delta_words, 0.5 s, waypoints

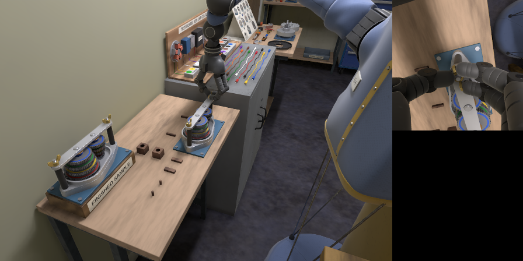R 58 531 981, -1 100 0, 76 1 -65, 5, tips 0 -15 158, 15 7 159, -15 17 162. Base. Camera 656, 0 58 81, 100 0 0

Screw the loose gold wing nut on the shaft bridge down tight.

R left 1 down 2 near 1 cw 1 open 15t500492500i500512500m500508500 B500500501
